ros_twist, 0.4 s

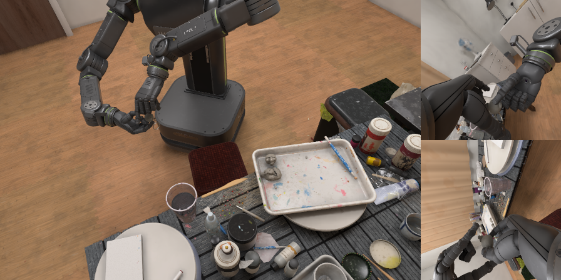R 540 85 229, -39 79 47, 39 61 -69, 11, tips 13 27 104, 13 64 106, 5 37 58, -8 35 51, -18 34 47. L 538 91 237, 28 4 -96, -95 17 -27, 58, tips 13 10 103, 13 -86 105, 5 -37 62, -8 -34 55, -18 -32 49. Camera 1023 529 859, -56 -27 -78, -35 93 -8

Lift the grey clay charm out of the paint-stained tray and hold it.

right_twist: {linear: {x: 0.000, y: 0.000, z: 0.000}, angular: {x: 0.00, y: 0.00, z: 0.00}}
right_gripper: {position: 0.000}
right_thumb: {thumb_x: 0.001, thumb_y: 0.002, thumb_z: 0.000}
right_index: {index_x: 0.000, index_y: 0.000, index_z: 0.000}
right_middle: {middle_x: 0.000, middle_y: 0.000, middle_z: -0.004}
right_ring: {ring_x: 0.000, ring_y: 0.000, ring_z: 0.000}
right_little: {little_x: -0.001, little_y: 0.000, little_z: -0.003}
left_twist: {linear: {x: -0.016, y: 0.002, z: 0.062}, angular: {x: 0.00, y: 0.00, z: 0.00}}
left_gripper: {position: 0.039}
left_thumb: {thumb_x: 0.000, thumb_y: -0.039, thumb_z: -0.016}
left_index: {index_x: 0.000, index_y: 0.039, index_z: -0.017}
left_middle: {middle_x: 0.000, middle_y: 0.000, middle_z: 0.000}
left_ring: {ring_x: 0.000, ring_y: 0.000, ring_z: 0.000}
left_little: {little_x: -0.001, little_y: 0.000, little_z: 0.003}
